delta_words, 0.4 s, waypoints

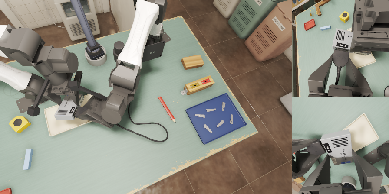R -235 607 224, 18 98 -12, -98 19 6, 65. L -179 601 190, -65 73 -21, 11 36 93, 39. Camera 742, 7 92 39, 100 -8 0

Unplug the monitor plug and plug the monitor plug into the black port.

R away 2 ccw 2 tipleft 1 close 10 L left 1 down 1 away 2 cw 1 close 10
